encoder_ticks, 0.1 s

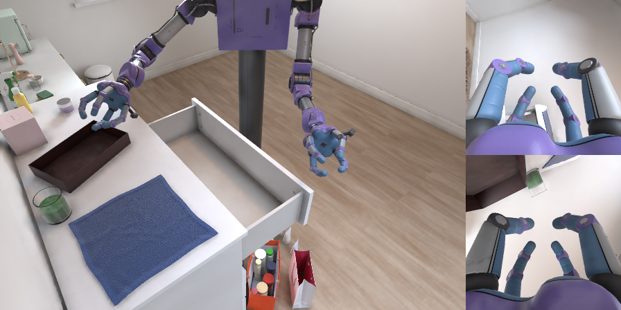R joints 7 52 105 13 -40 39, 742 -558 1155, 96 -24 -11, 18 32 93, 56, tips 0 -38 179, 38 0 179, 0 38 179, -38 0 179. L joints 23 -4 80 -21 -8 -128, 876 235 1070, 99 3 11, -11 51 85, 56, tips 0 38 179, 38 0 179, 0 -38 179, -37 0 179. Camera 1616 -52 1785, -74 -3 -67, -2 100 -2
2128,2634,3246,2194,1591,2488,56,0,-38,179,38,0,179,0,38,179,-38,0,179,2309,2006,2953,1803,1960,595,56,0,38,179,38,0,179,0,-38,179,-37,0,179

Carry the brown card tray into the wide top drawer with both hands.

2169,2596,3242,2265,1488,2439,56,0,-38,179,38,0,179,0,38,179,-38,0,179,2352,1964,2921,1855,1880,578,56,0,38,179,38,0,179,0,-38,179,-37,0,179
